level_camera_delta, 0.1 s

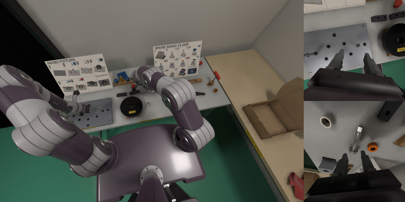R -14 794 527, 40 90 17, -64 14 75, 40. L -422 718 312, 6 92 38, 99 0 -15, 60. Base. Camera 883, 0 89 46, 100 0 0

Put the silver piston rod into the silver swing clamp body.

R508508504513530501500 L500500500 B500500500
